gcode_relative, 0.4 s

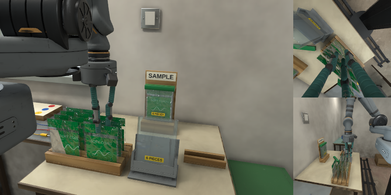R 363 -101 957, -4 0 -100, -100 2 4, 25. Camera -135 -344 1233, 93 19 -32, 21 -98 2

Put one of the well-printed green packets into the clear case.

G91 G1 X-0.1 Y0.8 Z0.0 A0.0 B0.0 C0.0 S0.0
